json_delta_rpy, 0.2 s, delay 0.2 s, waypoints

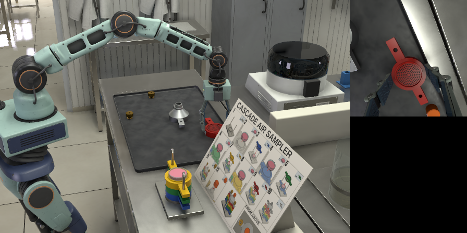R 621 -281 37, 0 1 -100, 85 -53 -1, 80. Base. Camera -413 -1474 910, 51 72 -47, 81 -58 -1

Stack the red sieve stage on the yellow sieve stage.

{"arm": {"position": {"x": -15.9, "y": -3.9, "z": 56.5}, "rotation": {"roll": 0.0, "pitch": 0.0, "yaw": 0.1}, "grip": 0.49}, "base": {"forward": 0.0, "left": -0.1, "turn_left": 0.0}}
